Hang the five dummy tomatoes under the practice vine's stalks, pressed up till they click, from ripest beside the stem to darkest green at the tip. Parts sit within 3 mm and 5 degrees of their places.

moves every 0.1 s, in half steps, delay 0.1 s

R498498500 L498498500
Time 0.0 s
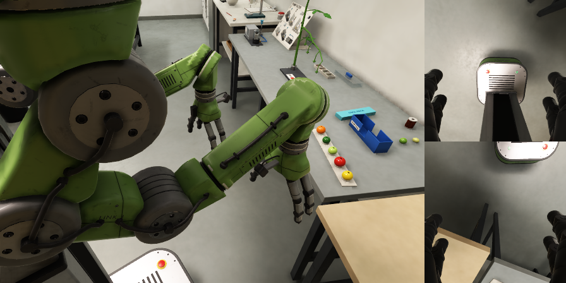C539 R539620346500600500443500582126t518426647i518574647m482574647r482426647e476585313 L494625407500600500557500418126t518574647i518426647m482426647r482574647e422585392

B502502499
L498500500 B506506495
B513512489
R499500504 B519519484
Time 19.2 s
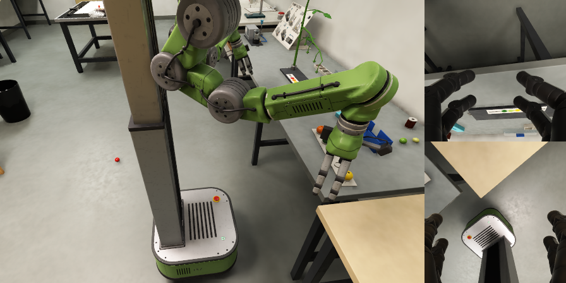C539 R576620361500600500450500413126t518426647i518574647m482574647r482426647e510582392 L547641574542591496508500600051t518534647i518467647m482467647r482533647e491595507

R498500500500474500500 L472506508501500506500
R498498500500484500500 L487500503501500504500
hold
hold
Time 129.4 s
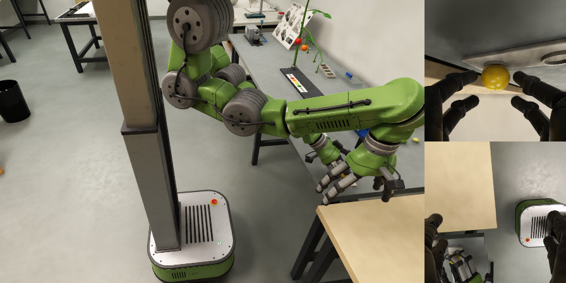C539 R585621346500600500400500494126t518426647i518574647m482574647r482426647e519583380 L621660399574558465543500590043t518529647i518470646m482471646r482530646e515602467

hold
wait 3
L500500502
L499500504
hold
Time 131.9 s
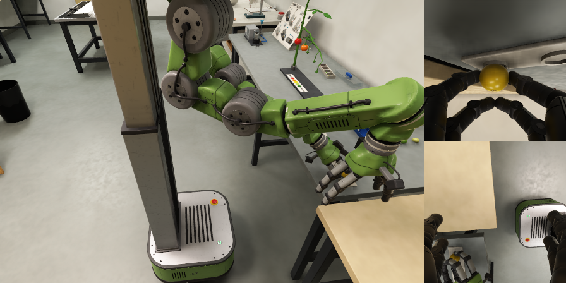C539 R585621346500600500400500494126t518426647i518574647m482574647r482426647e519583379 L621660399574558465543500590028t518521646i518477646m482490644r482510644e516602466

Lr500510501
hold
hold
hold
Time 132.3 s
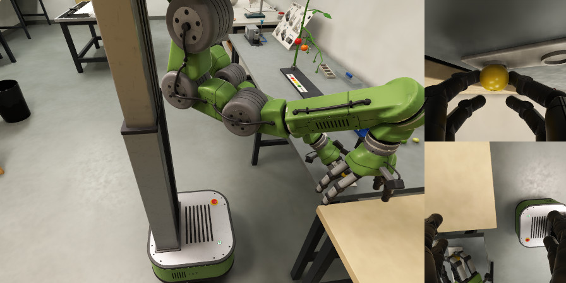C539 R585621346500600500400500494126t518426647i518574647m482574647r482426647e519582379 L621660399574558465543500590028t518521647i518477646m482480646r482524647e516602466

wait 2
Lt500488496i500518495
Lt500501500i500501500
Li500499500m500499500r500501500
Lt500501500i500499500m500498500r500502500
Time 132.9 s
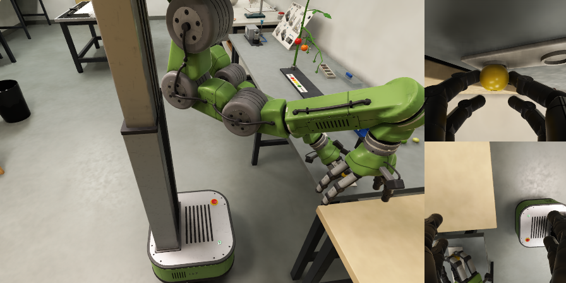C539 R585621346500600500400500494126t518426647i518574647m482574647r482426647e519582379 L621660399574558465543500590031t518523647i518476647m482480646r482526646e516602466

Lt500501500i500498500m500497500r500503500
Lt500502500i500498500m500496500r500504500
Lt500505499i500496499m500494500r500504500
Li500497499r500501500
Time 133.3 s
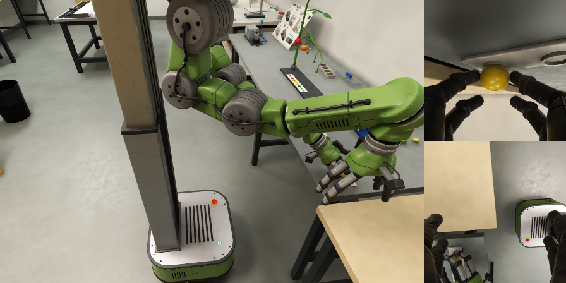C539 R585621346500600500400500494126t518426647i518574647m482574647r482426647e519582379 L621660399574558465543500590036t518525647i518473647m482476647r482529647e516602466

Lt500503500i500499500m500496500r500499500
hold
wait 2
L495498503
L493498505
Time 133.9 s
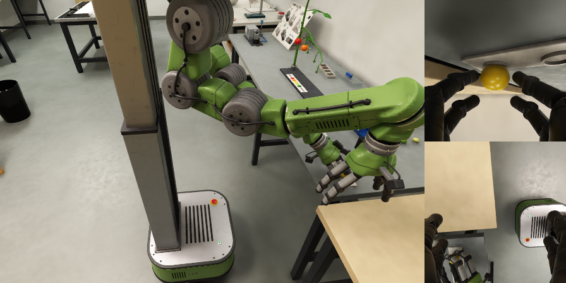C539 R585621346500600500400500494126t518426647i518574647m482574647r482426647e519582379 L621660399574558465543500590041t518529647i518472647m482472647r482529647e516602466

hold
hold
L498498502
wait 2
Lt500494500i500506500m500506500r500495500
Lt500488500i500512500m500511500r500489500
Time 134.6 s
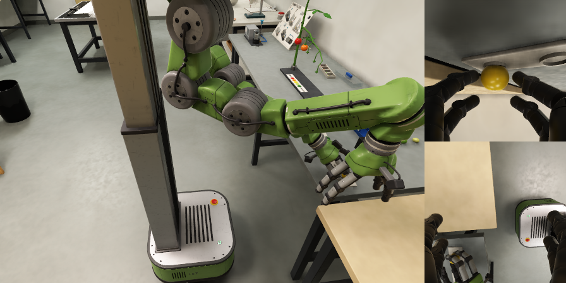C539 R585621346500600500400500494126t518426647i518574647m482574647r482426647e519582379 L620660400574558465543500590041t518529647i518472647m482472647r482529647e515602467

Lt500487500i500513500m500512500r500488500
Lt500498499i500502499m500508500r500492500
Lt500489495i500518493m500513495r500488495
Lt500478489i500534483m500525486r500475487
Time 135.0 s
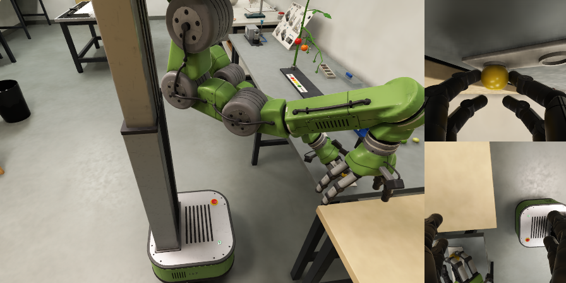C539 R584621346500600500400500494126t518426647i518574647m482574647r482426647e519582379 L620660400574558465543500590031t518523648i518475648m482483647r482517647e515602467

Lt500469484i500544475m500534478r500467479
Lm500524484r500475484
Lt500468484i500545475m500523486r500477486
Lt501469485m500522487
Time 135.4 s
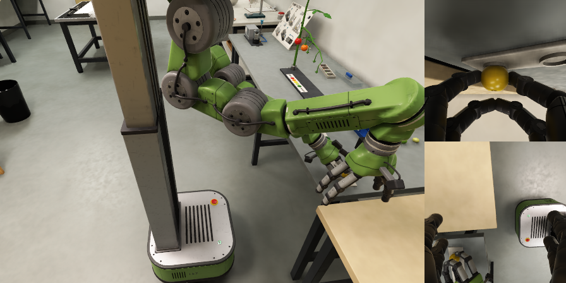C539 R585621346500600500400500494126t518426647i518574647m482574647r482426647e519582379 L620660400574558465543500590028t518521646i518477646m482495640r482505640e515602467

hold
hold
Lt500469485m500485506r500515506
hold
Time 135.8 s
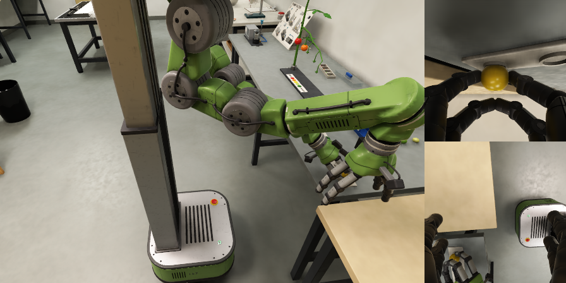C539 R585621346500600500400500494126t518426647i518574647m482574647r482426647e519582379 L620660400574558465543500590028t519521646i518477646m482495640r482505640e515602467

Lm500484506r500515505
Lr500513503
Lr500509501
hold
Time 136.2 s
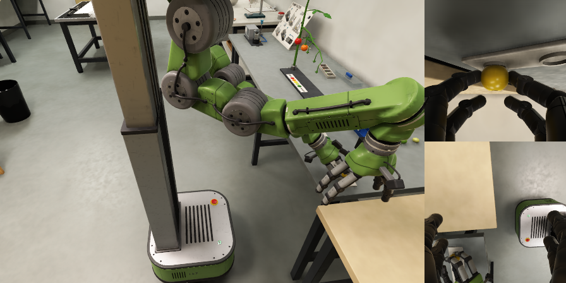C539 R585621346500600500400500494126t518426647i518574647m482574647r482426647e519582379 L620660400574558465543500590028t519521646i518477646m482480647r482522646e515602467

Lr500503500
hold
hold
L498486502
L497472503
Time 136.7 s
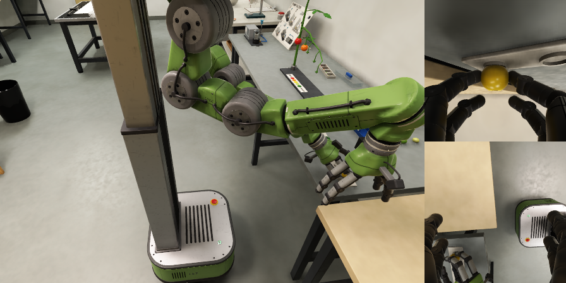C539 R585621346500600500400500494126t518426647i518574647m482574647r482426647e519582379 L620660400574558465543500590028t519521646i518477646m482479647r482526647e515602467

L496448509
L497430522
L496420546498498500500
L494426572500494500500
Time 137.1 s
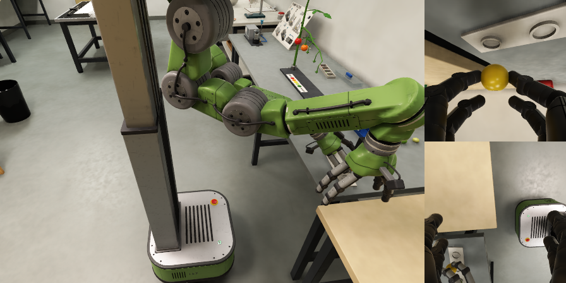C539 R585621346500600500400500494126t518426647i518574647m482574647r482426647e519582379 L620649403574558465543500590028t519521646i518477646m482479647r482526647e512602469

L493446597500490500500
L493466609500488500500
L491482615500486500500
L491486617500486498500
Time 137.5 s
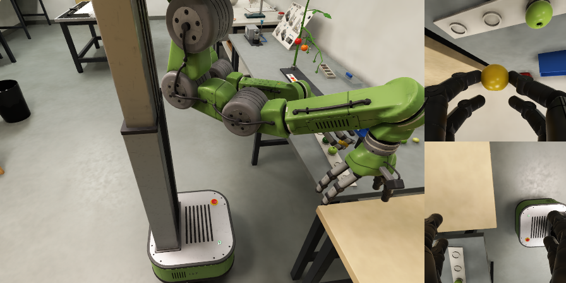C539 R585621346500600500400500494126t518426647i518574647m482574647r482426647e519582379 L618639423576558470537501593028t519521646i518477646m482479647r482526647e505602478

L491488617500484498500
L491488617500484500500
L491488615500482500500
L491488617500482498500
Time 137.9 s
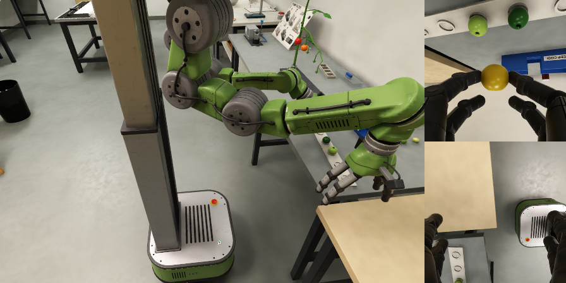C539 R585621346500600500400500494126t518426647i518574647m482574647r482426647e519582379 L617636446578558477527501596028t519521646i518477646m482479647r482526647e496604486

L491488617500480498500
L489488616502480500500
L489488614502480500500
L491488615500480500500
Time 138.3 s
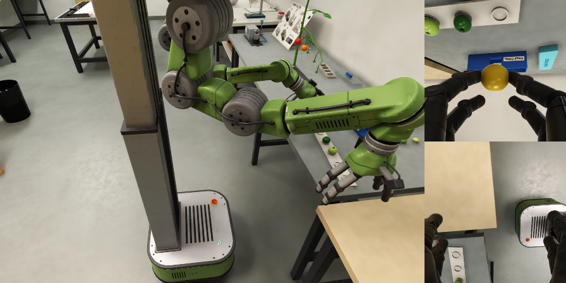C539 R585621346500600500400500494126t518426647i518574647m482574647r482426647e519582379 L615634470581558488514501599028t519521646i518477646m482479647r482526647e489604490

L491488617500480498500
L491488617500480498500
L491488615502480500500
L491488615502480500500
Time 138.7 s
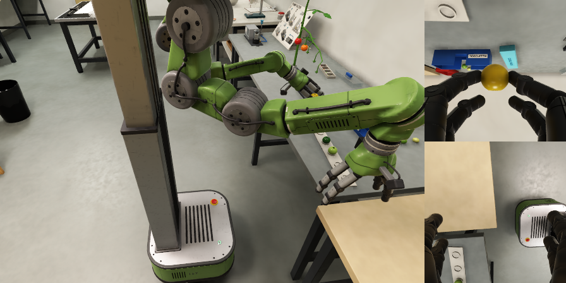C539 R585621346500600500400500494126t518426647i518574647m482574647r482426647e519583379 L613632494582557498501501600028t519521646i518477646m482479647r482526647e485603491

L491488615500480500500
L489488614500480500500
L489488614502482500500
L489488614502482500500
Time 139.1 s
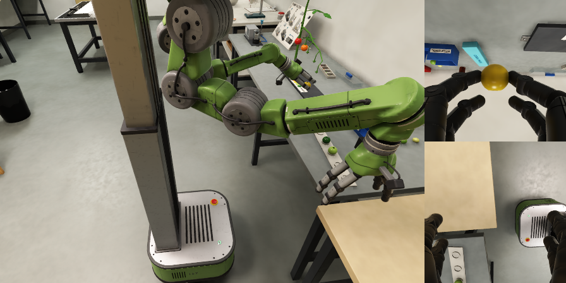C539 R585621346500600500400500494126t518426647i518574647m482574647r482426647e519583379 L612629518581557509488501599028t519521646i518477646m482479647r482526647e486603492

L491488615500484500500
L492486613500484498500
L490488612500486500500
L490488612502486500500
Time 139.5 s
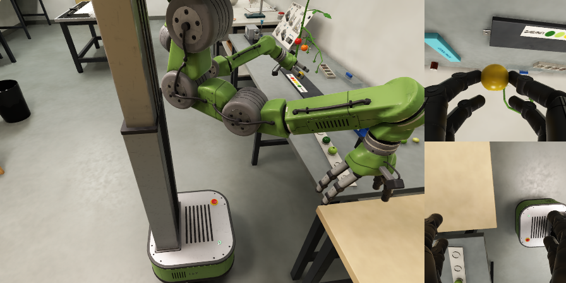C539 R585621346500600500400500494126t518426647i518574647m482574647r482426647e519583379 L610627542580557518477501597028t519521646i518477646m482479647r482526647e491602495

L492486613502488500500
L498488614500490500500
L513486611500494500500
L533488603
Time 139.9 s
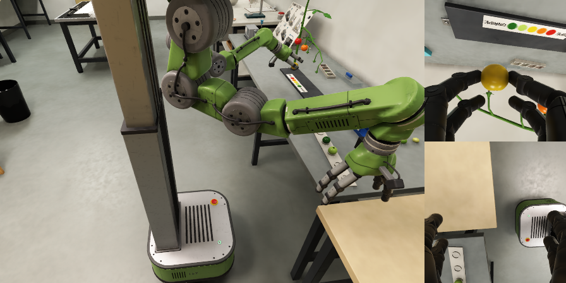C539 R584621346500600500400500494126t518426647i518574647m482574647r482426647e519583379 L609625566579557523471501596028t519521646i518477646m482479647r482526647e499601503

L557488584
L572490563
L571490540
L561492521
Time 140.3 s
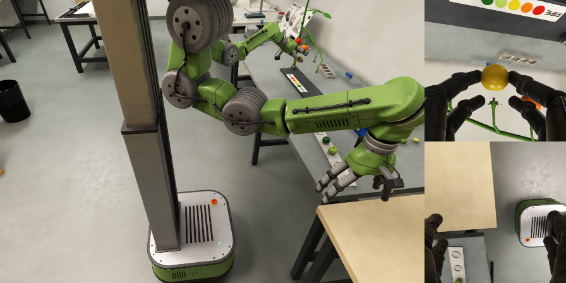C539 R585621347500600500400500494126t518426647i518574647m482574647r482426647e519583379 L622623583578557524470501595028t519521646i518477646m482479647r482526647e512595517

L541494507
L526496502
hold
hold
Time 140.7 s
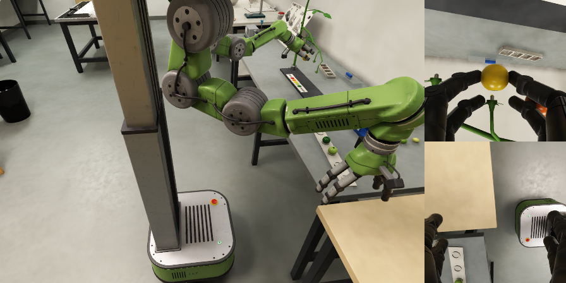C539 R585621346500600500400500494126t518426647i518574647m482574647r482426647e519583379 L630622586578557524470501595028t519521646i518477646m482479647r482526647e520591522

L498498498
L500498498
hold
L499498496
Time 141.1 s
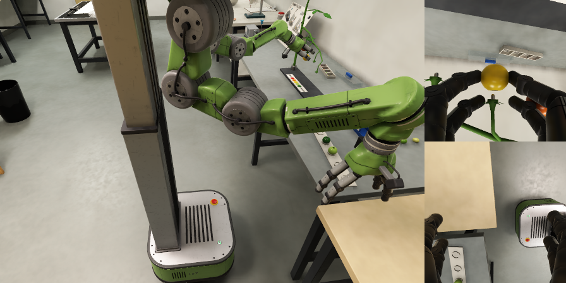C539 R584621346500600500400500494126t518426647i518574647m482574647r482426647e519583379 L630622585578557524470501595028t519521646i518477646m482479647r482526647e521591522

L499494496
L499490496
L498490498
L498490500
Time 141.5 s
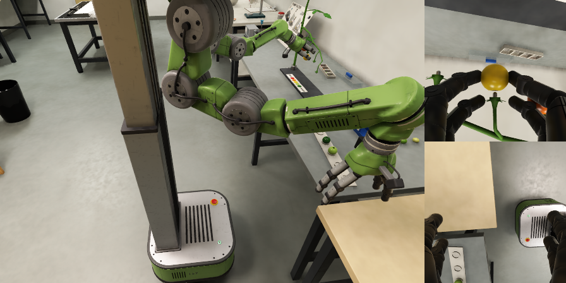C539 R585621346500600500400500494126t518426647i518574647m482574647r482426647e519583379 L631621585578557524470501595028t519521646i518477646m482479647r482526647e521591522

L498492500
L498492500
hold
hold
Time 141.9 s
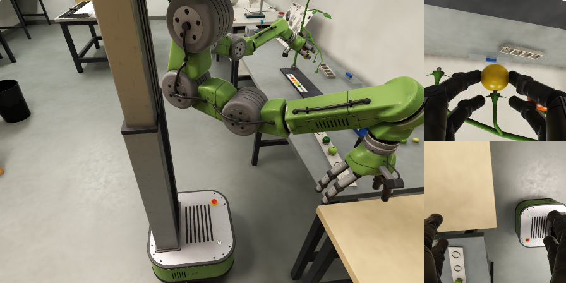C539 R585621346500600500400500494126t518426647i518574647m482574647r482426647e519583379 L630620585578557524470501595028t519521646i518477646m482479647r482526647e521590522

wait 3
L498498498
hold
hold
L498494498
L498488498
L498484498
L498480498
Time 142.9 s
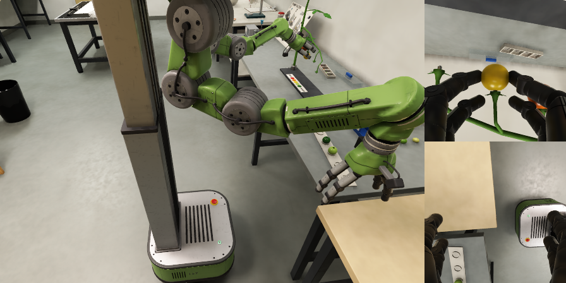C539 R585621347500600500400500494126t518426647i518574647m482574647r482426647e519583379 L630620585578558524470501595028t519521646i518477646m482479647r482526647e521590522

L498476498
L498474498
L498474498
L498474498
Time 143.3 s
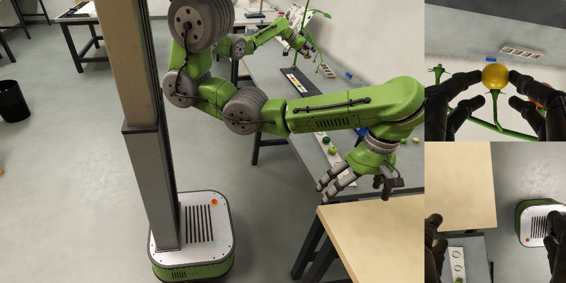C539 R585621347500600500400500494126t518426647i518574647m482574647r482426647e519583379 L631619585578558524470501595028t520521646i518477647m482479647r482526647e521590522

hold
L497474495
hold
L498474498
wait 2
L497508495
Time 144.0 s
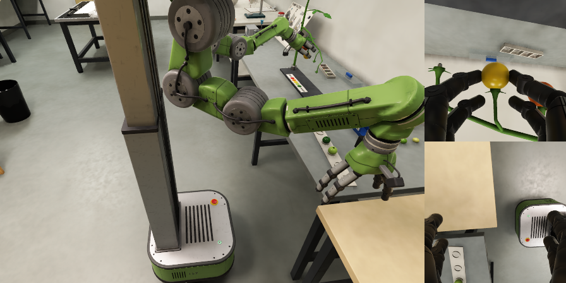C539 R585621347500600500400500494126t518426647i518574647m482574647r482426647e519582379 L631619585578558524470501595028t520521646i518478647m482479647r482526647e521590521

L497520497
L497520497
hold
hold
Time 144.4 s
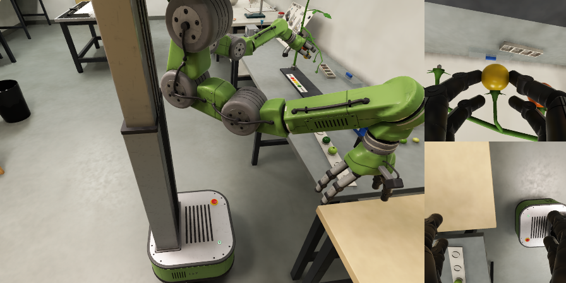C539 R584621346500600500400500494126t518426647i518574647m482574647r482426647e519582379 L630620585579556525470500595028t519521646i518478647m482479647r482526647e521590522

hold
Lt500488495i500525490
Lt500511500i500490500
Lt500515500
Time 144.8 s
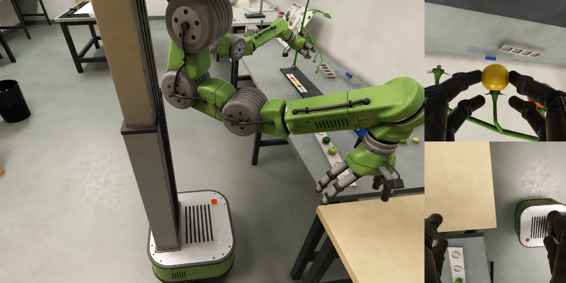C539 R584621346500600500400500494126t518426647i518574647m482574647r482426647e519583379 L631620585579556525470500595028t519522646i518478647m482479647r482526647e521590522

Lt500516499i500489500
Lt500505500
Lt500495500i500501500
Lt500491501i500504500
